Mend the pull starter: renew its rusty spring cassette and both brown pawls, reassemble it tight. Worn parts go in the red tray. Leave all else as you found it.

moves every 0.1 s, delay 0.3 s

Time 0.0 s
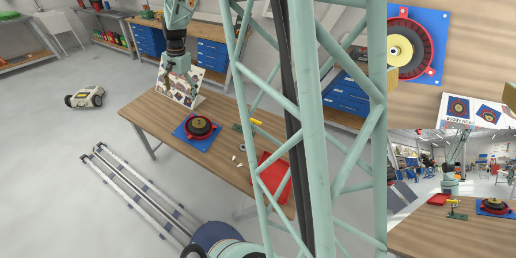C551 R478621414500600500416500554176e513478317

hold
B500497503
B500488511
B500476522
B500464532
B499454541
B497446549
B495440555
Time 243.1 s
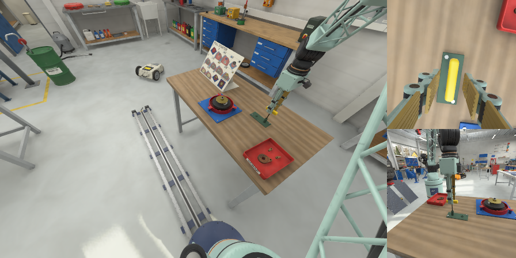C551 R625638405500600499415499447045e592480319

hold
R500499499500500500460
R500500500500500500460
R500500500500500501460
R500500500500500500460
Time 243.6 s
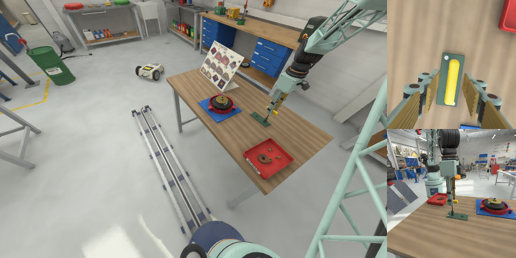C551 R625640405500600500415500447045e593481320

R500500500500500500470
hold
hold
hold
hold
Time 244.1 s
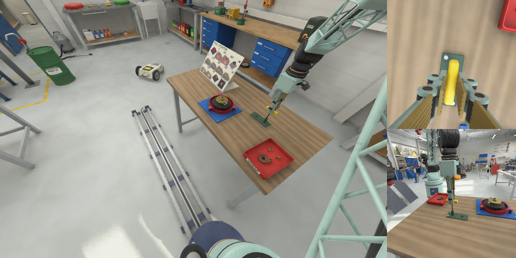C551 R625640405499600500415499447016e593481320

hold
R500497500
R500494500
R500489500
R500486500
R500480500
R498476501500498500500
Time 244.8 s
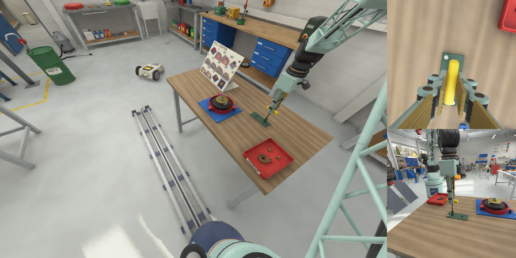C551 R625639405499600500415499447015e593480320

R487473508500490500500
R472474517500480500500
R460477524499473499500
R455481526499470499500
R452485528500470500500
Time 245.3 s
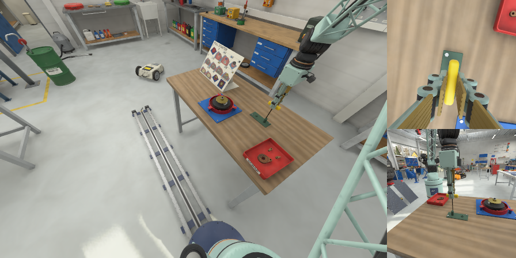C551 R623629406499600500419499442015e590476316

R452487529501470501500
R451488529501470502500
R451490529500470502500
R451492529500470502500
R451493529501470501500
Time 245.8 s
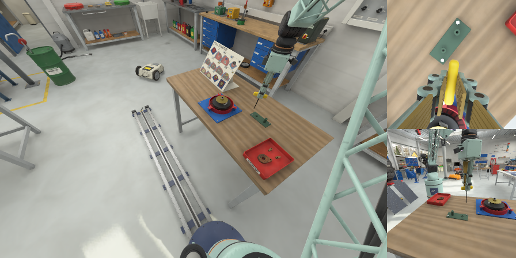C551 R600619419501600499459500409015e576476320

R451494529501470501500
R450496530501470501500
R450500530501471501500
R452502528501472501500
R463508522501476501500
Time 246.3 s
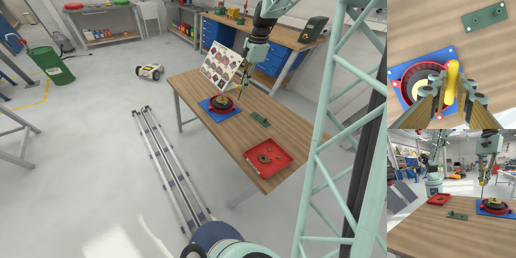C551 R574614434501600499513499401015e563481328

R476512515501482502500
R489510507502491502500
R497503502
hold
hold
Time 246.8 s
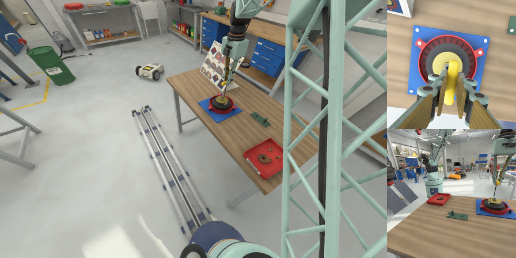C551 R552617446501600498558498418015e551491337

hold
hold
hold
R500501500
R500503500
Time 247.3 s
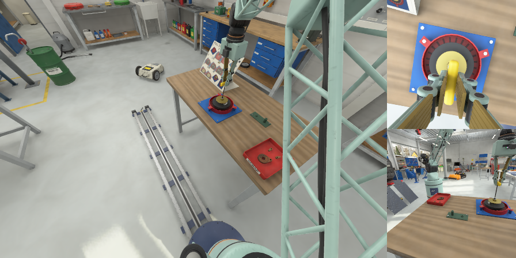C551 R552617447500600500558500418015e552490336

R500505500
R500505500
R500503500
R500502500
hold
hold
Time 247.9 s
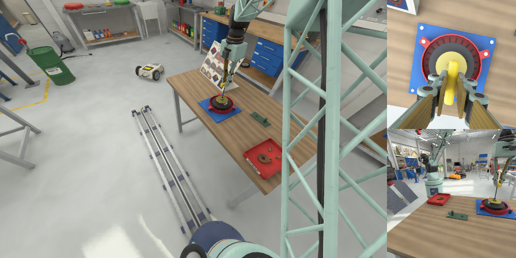C551 R552619447500600500558500418015e552491337

hold
R500500499500516500500
R500500499500533500500
R500500500500541501500
R500500500499541501500
R500500500499541501500
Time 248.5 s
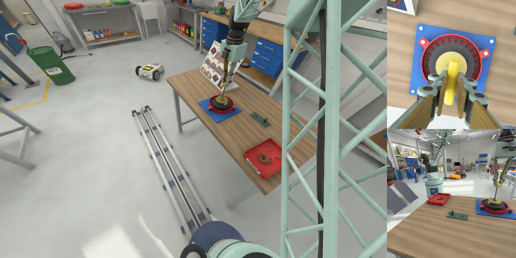C551 R552619447500600500551500414015e552491337

R499500499500541500500
R499499499500541500500
R499499500499542501500
R500499500499542501500
R500499500500541501500
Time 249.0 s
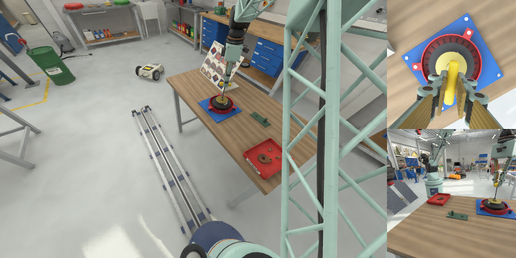C551 R552619446500600500471500404015e552491337

R500499500500541501500
R500499500500542501500
R499499500500542500500
R499499500500542500500
R499499501500542500500
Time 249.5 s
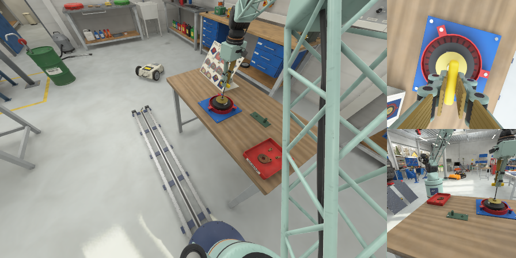C551 R552619446500600500418500443015e552491337

R500499501500542501500
R500499500501543501500
R500499500500541501500
R500499500500532500500
R500499501500522500500
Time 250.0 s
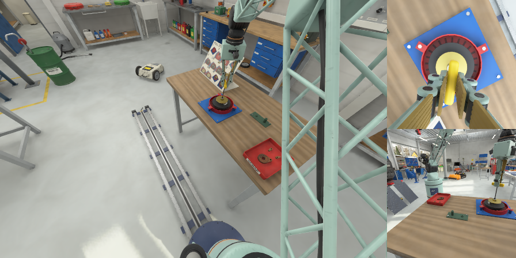C551 R552619446500600500401500515015e552491337

R500499500500516500500
R500499501500515500500
R500499501500516500500
R500499501500516500500
R500499500500516500500
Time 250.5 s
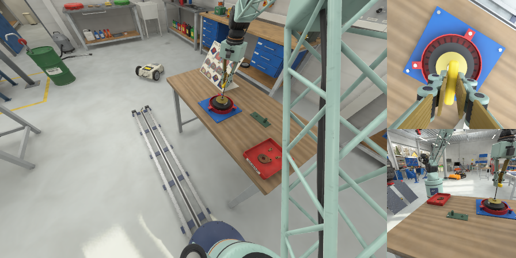C551 R552619446500600500420500560015e552491337

R500499500500516500500
R500499500500516500500
R501499500500516500500
R501499500500516500500
R500499500500516500500
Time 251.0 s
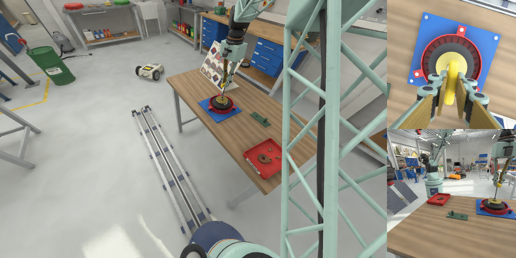C551 R551619446500600500440500580016e552491337

R500499501500516500500
R500499500500516500500
R501499500500517500500
R501499500500517500500
R501499501500517500500
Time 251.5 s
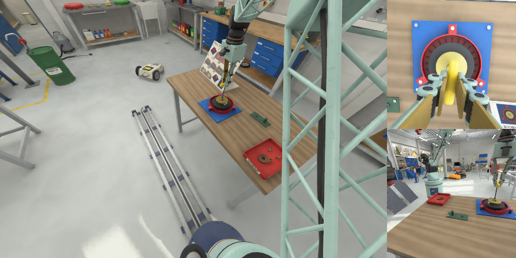C551 R551619446500600500459500591016e552491337

R500499500500517500500
R500499500500517500500
R501499500500516500500
R501499500500517500500
R501499500500517500500
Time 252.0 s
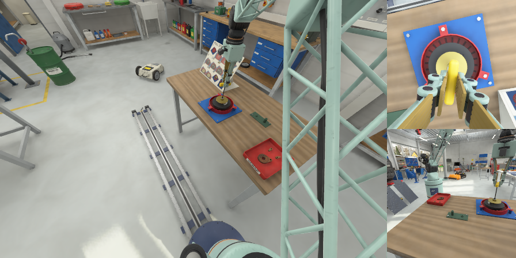C551 R551619446500600500483500599016e552491337

R501499500500517500500
R501499500500517500500
R501499500500518500500
R500500500500495500500
hold
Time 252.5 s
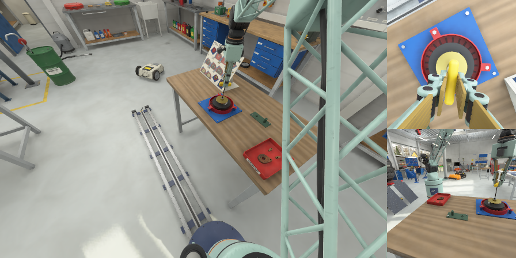C551 R552619446500600500507500600016e552491337

hold
hold
hold
R500500500500493499500
R500500500500488499500
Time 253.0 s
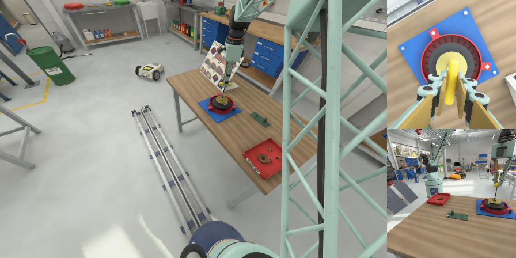C551 R551619447499600500508500600016e552491337

R500499500500491499500
R500498500
R501496500
R501495500
hold
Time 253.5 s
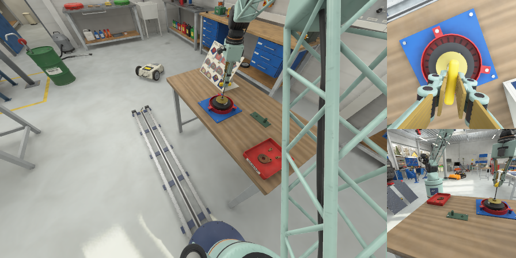C551 R551619447500600500497500600015e551491337

hold
hold
hold
R500498500
R500497500
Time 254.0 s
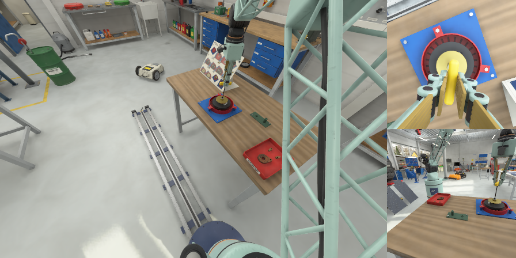C551 R552618447501600500496500600015e551490336

R500495500
R503495498500501500500
R516494491500506500500
R531494482500513500500
R543497474500517501500
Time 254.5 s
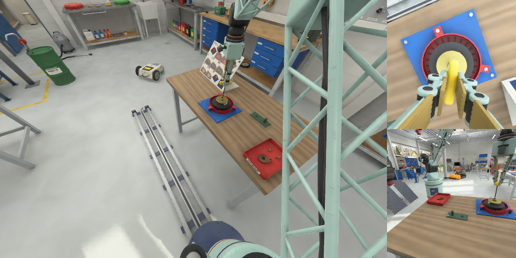C551 R552617446501600500497500600015e551490336

R548502471500519501500
R549505471499519500500
R548505472499519499500
R548506472498519499500
R548507471498520499500
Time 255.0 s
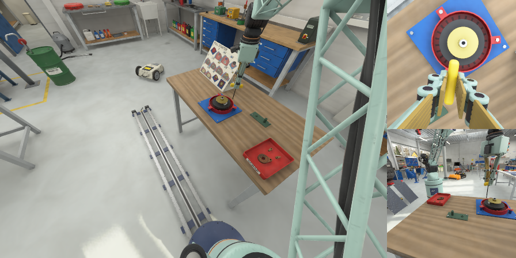C551 R571616436500600501523499597015e560483329

R548508471499520499500
R548508472499519499500
R548510472499519499500
R548512472499519499500
R547513472499519499500
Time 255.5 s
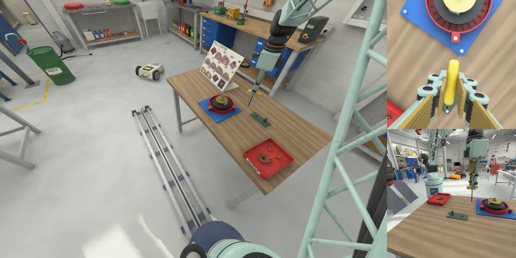C551 R598620420500600501558500581015e576476320

R545514474499519499500
R536516479499516499500
R524514486499511499500
R511509493499505498500
hold
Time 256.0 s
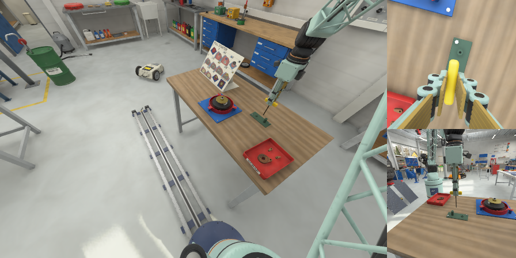C551 R620627407499600500580501559015e587475316

R499500500500500498500
hold
hold
R500501501
R499503502
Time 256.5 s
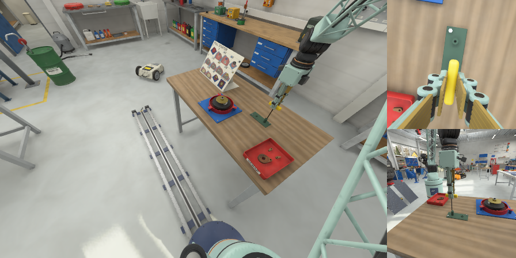C551 R625630405501600499585500553015e591476316

R499508502
R499512501
R500514500
R500514500
R500512500
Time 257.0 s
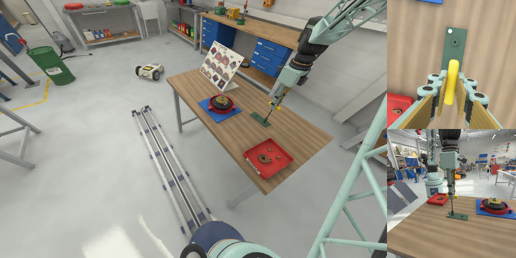C551 R624633405501600499584500553015e591478317

R500511500
R500508499
R500506500
R500504500
hold
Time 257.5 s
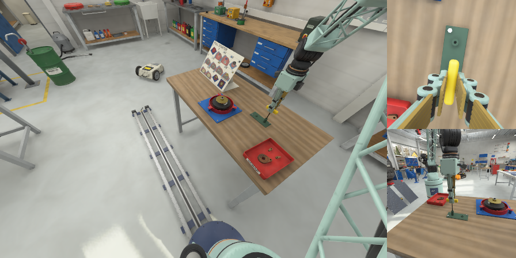C551 R624639405501600499584500554015e592480320

hold
hold
R500500500500500500524
hold
hold
hold
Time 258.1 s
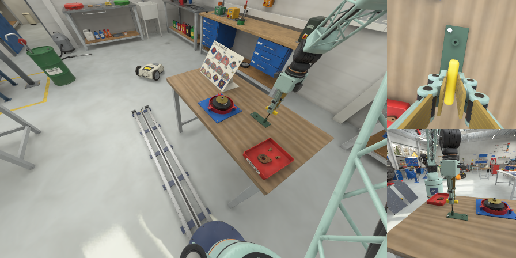C551 R624640405501600500584500554015e592481320

hold
hold
R500495500
R500489500
R500482500
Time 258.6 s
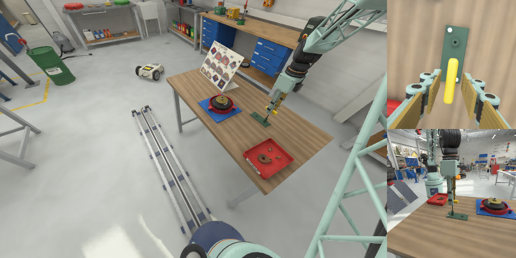C551 R624640405501600500584500554040e592481320

R499477499500500500540
R497470492
R494464484
R491461476
R489462473
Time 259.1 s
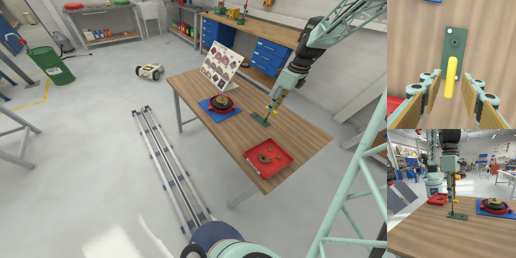C551 R624634405501600500584499554041e591478317

R490471475
R492481481
R496492490
hold
R500501500
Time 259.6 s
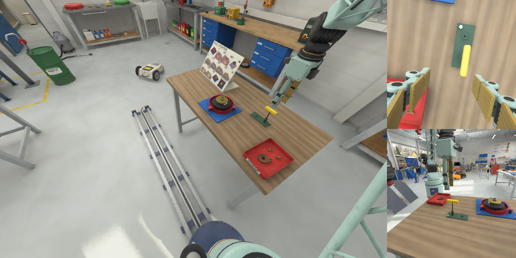C551 R620615394501600501584498554080e585464302

hold
hold
hold
hold
hold
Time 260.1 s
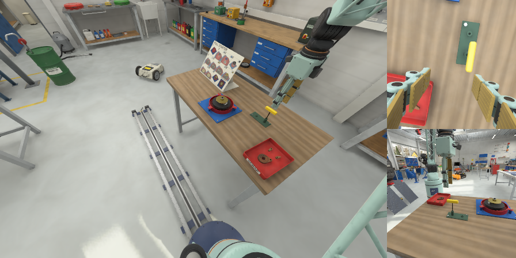C551 R619613391501600500584499554080e584463300

hold
hold
hold
hold
hold
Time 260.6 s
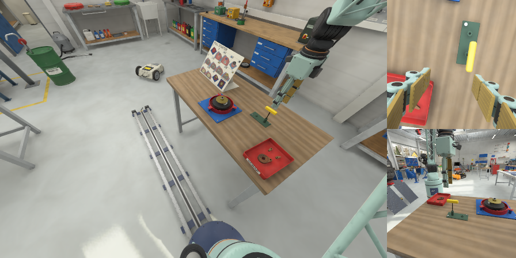C551 R619613391501600500584500554080e584463300

hold
hold
hold
hold
hold
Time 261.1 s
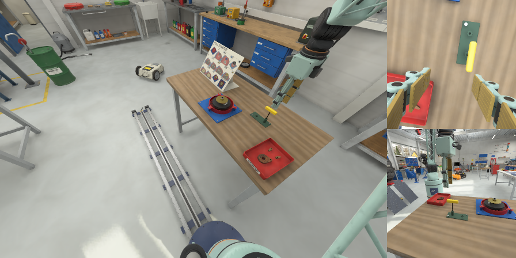C551 R619613391501600500584500554080e584463300

done
